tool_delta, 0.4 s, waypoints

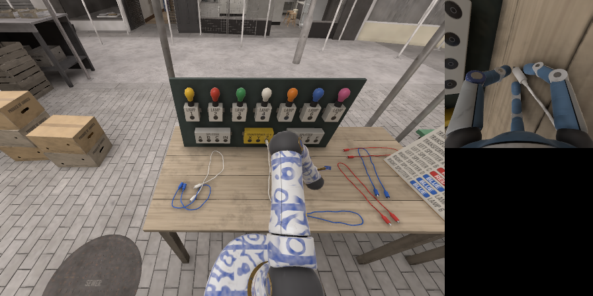R 463 759 600, 29 56 77, -20 83 -53, 29, tips 0 -24 146, 21 5 145, -21 5 145. Base. Head 0 46. Camera 774, 0 72 70, 100 0 0

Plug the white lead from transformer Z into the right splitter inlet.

R500504504500500500489t500507500i495503501m506503501 B500500500
